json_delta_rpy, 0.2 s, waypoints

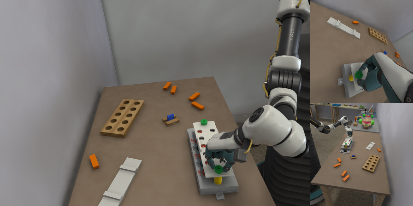R 519 -375 95, 0 0 -100, -36 -93 0, 8, tips 8 31 124, 16 64 126, 7 44 63, -10 41 57, -22 42 51. Base. Camera 1037 -339 667, -77 -32 -55, -31 94 -10

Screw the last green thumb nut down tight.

{"arm": {"position": {"x": 1.1, "y": 0.5, "z": 0.4}, "rotation": {"roll": 0.3, "pitch": 0.0, "yaw": 0.0}, "grip": 0.14, "thumb": {"thumb_x": 0.7, "thumb_y": -6.5, "thumb_z": 0.0}, "index": {"index_x": 0.4, "index_y": 4.9, "index_z": 0.0}, "middle": {"middle_x": 0.0, "middle_y": -0.4, "middle_z": 1.9}, "ring": {"ring_x": -0.2, "ring_y": -0.2, "ring_z": 0.5}, "little": {"little_x": 0.1, "little_y": -0.5, "little_z": 1.0}}, "base": {"forward": 0.1, "left": 0.0, "turn_left": 0.0}}
